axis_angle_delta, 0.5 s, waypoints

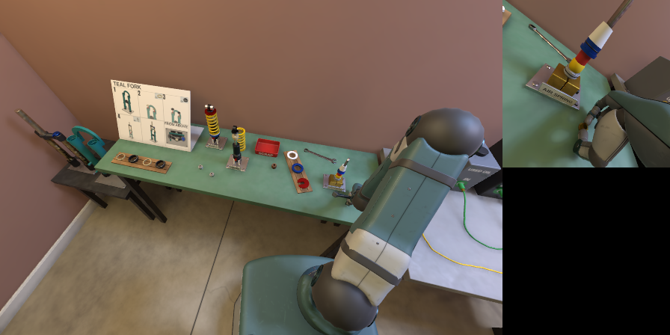R 455 -243 -3, 5 -3 -100, 83 -55 6, 4, tips 18 32 107, 19 59 109, 6 44 66. Base. Camera 14 176 798, 60 3 -80, 4 -100 0

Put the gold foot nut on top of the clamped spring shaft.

position: 0.1 0.0 2.2; gripper: 0.0; thumb: 0.0 0.4 -0.2; index: 0.1 -0.5 -0.2; middle: 0.0 0.1 -0.3
